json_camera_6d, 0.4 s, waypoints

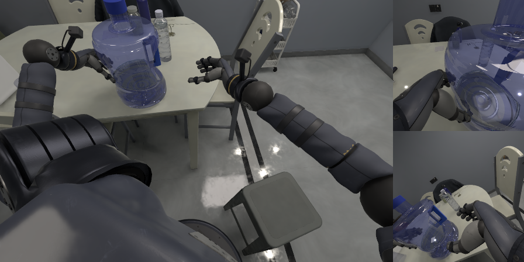R 0 -187 567, -90 -6 43, 30 -79 53, 67, tips 15 6 125, 21 88 126, 4 88 125, -12 89 122, -28 90 109. L -317 -222 668, 53 33 78, 31 78 -54, 85, tips 13 -1 126, 17 -106 123, 4 -97 125, -12 -99 121, -28 -99 105. Camera 1315, 0 -57 -82
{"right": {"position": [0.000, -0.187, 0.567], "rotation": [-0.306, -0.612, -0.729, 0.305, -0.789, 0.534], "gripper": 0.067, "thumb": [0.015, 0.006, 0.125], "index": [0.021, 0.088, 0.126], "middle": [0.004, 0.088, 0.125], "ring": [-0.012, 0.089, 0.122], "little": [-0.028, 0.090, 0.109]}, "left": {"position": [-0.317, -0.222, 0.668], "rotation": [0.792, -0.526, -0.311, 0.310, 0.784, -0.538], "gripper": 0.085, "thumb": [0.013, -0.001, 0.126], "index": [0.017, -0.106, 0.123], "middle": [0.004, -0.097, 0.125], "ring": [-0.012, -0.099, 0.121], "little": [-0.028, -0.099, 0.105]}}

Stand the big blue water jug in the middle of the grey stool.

{"right": {"position": [0.005, -0.190, 0.569], "rotation": [-0.305, -0.612, -0.730, 0.302, -0.789, 0.535], "gripper": 0.067, "thumb": [0.015, 0.006, 0.125], "index": [0.021, 0.088, 0.126], "middle": [0.004, 0.088, 0.125], "ring": [-0.012, 0.088, 0.122], "little": [-0.028, 0.090, 0.109]}, "left": {"position": [-0.302, -0.226, 0.672], "rotation": [0.815, -0.458, -0.355, 0.210, 0.804, -0.556], "gripper": 0.080, "thumb": [0.015, 0.000, 0.126], "index": [0.021, -0.095, 0.126], "middle": [0.004, -0.098, 0.125], "ring": [-0.012, -0.100, 0.121], "little": [-0.028, -0.099, 0.105]}}
